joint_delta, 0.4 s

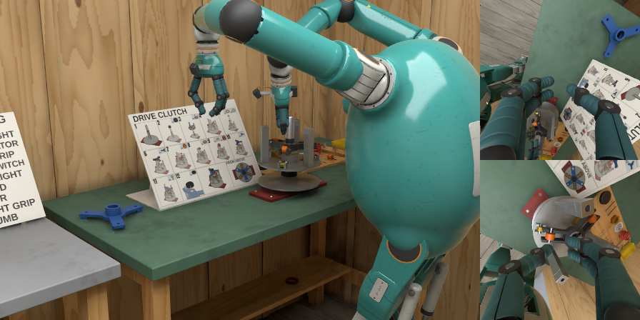R joints 131 16 -102 92 113 -79 141, 375 56 225, 17 -31 -94, 62 -71 34, 21, tips 0 -19 145, 12 19 146, -12 20 146. L joints 128 92 -109 109 -66 86 50, 401 349 314, 1 -1 -100, 97 24 1, 19, tips 0 19 145, 12 -17 147, -12 -17 147. Torso joints 480. Base. Camera -708 1471 604, 64 -72 -26, -75 -66 -1

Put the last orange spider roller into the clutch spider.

R525654524595496480368510t500494501i500505501m500504501 L498497499499500498500501t500500500i500500500m500500500 B500500500
